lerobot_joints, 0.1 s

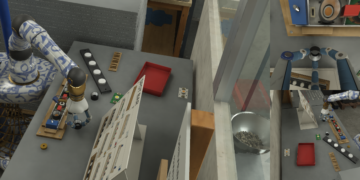R joints 63 34 28 81 -17 69 -90, 427 -371 42, 0 0 -100, 55 83 0, 33, tips 0 -24 146, 21 12 146, -22 12 146. Torso joints 408. Base. Camera 653 -1353 1110, 0 76 -65, 99 8 10
{"j1.pos": 63.4, "j2.pos": 34.5, "j3.pos": 27.7, "j4.pos": 80.7, "j5.pos": -16.5, "j6.pos": 68.8, "j7.pos": -90.3, "grip.pos": 23, "thumb_x.pos": 0.0, "thumb_y.pos": -24.1, "thumb_z.pos": 146.2, "index_x.pos": 21.0, "index_y.pos": 11.9, "index_z.pos": 146.2, "middle_x.pos": -21.5, "middle_y.pos": 12.4, "middle_z.pos": 146.0, "t1.pos": 408.4, "forward.pos": 0.0, "left.pos": 0.0, "turn_left.pos": 0.0}

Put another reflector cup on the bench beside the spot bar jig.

{"j1.pos": 63.3, "j2.pos": 35.1, "j3.pos": 27.3, "j4.pos": 82.2, "j5.pos": -16.9, "j6.pos": 66.3, "j7.pos": -89.9, "grip.pos": 12, "thumb_x.pos": 0.0, "thumb_y.pos": -17.1, "thumb_z.pos": 143.2, "index_x.pos": 12.0, "index_y.pos": 6.9, "index_z.pos": 142.2, "middle_x.pos": -12.5, "middle_y.pos": 7.4, "middle_z.pos": 142.0, "t1.pos": 408.4, "forward.pos": -0.1, "left.pos": -0.1, "turn_left.pos": 0.0}
